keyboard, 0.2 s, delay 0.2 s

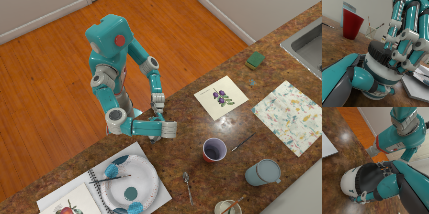R -29 946 352, 0 100 0, -62 0 78, 63, tips 10 -7 81, 16 69 82, 4 70 83, -8 68 80, -18 64 70. L -27 994 355, -53 19 -83, -84 0 54, 63, tips 11 7 81, 14 -70 82, 4 -67 84, -8 -68 81, -19 -69 67. Camera 1028, 0 90 44, 100 0 0

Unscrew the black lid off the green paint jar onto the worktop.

R> r9 s2 e6 x11 L> x12
